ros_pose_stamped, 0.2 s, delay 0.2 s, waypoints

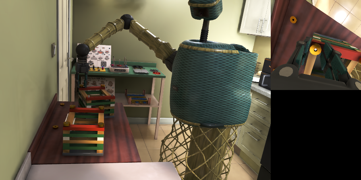R 680 -405 166, 0 0 -100, -100 1 0, 37. Base. Camera 990 1165 626, -40 -87 -29, -92 39 9
pose: {position: {x: 0.6799, y: -0.4046, z: 0.1664}, orientation: {x: -0.705, y: 0.709, z: -0.002, w: 0.001}}
gripper: {position: 0.0369}
base: {forward: 0.0000, left: 0.0000, turn_left: 0.000}

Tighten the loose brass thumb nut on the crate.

pose: {position: {x: 0.6800, y: -0.4039, z: 0.1673}, orientation: {x: -0.934, y: 0.358, z: 0.000, w: 0.001}}
